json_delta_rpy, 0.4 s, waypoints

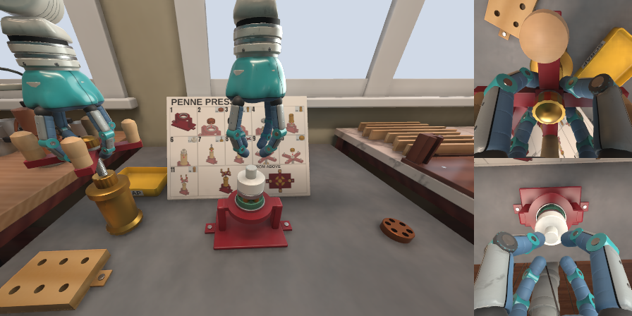R 413 -28 201, 0 -2 -100, -70 -72 1, 29, tips 0 -21 123, 21 0 123, 0 21 123, -21 0 123. L 424 257 187, 0 0 -100, 22 97 0, 29, tips 0 19 121, 23 0 122, 0 -23 122, -19 0 121. Base. Head 0 28. Camera 169 0 309, 88 0 -47, 0 -100 0

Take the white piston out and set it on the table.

{"right": {"position": {"x": -0.3, "y": -0.3, "z": 0.3}, "rotation": {"roll": 0.2, "pitch": -0.2, "yaw": 0.3}, "thumb": {"thumb_x": 0.0, "thumb_y": -0.1, "thumb_z": 0.0}, "index": {"index_x": 0.3, "index_y": 0.0, "index_z": 0.1}, "middle": {"middle_x": 0.0, "middle_y": -0.3, "middle_z": 0.3}, "ring": {"ring_x": -0.3, "ring_y": 0.0, "ring_z": 0.1}}, "left": {"position": {"x": -0.7, "y": -0.5, "z": 4.7}, "rotation": {"roll": 0.0, "pitch": 0.4, "yaw": -0.1}, "grip": 0.11, "thumb": {"thumb_x": 2.0, "thumb_y": -28.0, "thumb_z": -18.0}, "index": {"index_x": -47.0, "index_y": -4.0, "index_z": -51.0}, "middle": {"middle_x": 4.0, "middle_y": 47.0, "middle_z": -51.0}, "ring": {"ring_x": 38.0, "ring_y": -6.0, "ring_z": -31.0}}, "base": {"forward": 0.2, "left": 0.0, "turn_left": 0.0}, "head": {"pan": -0.3, "tilt": -0.1}}
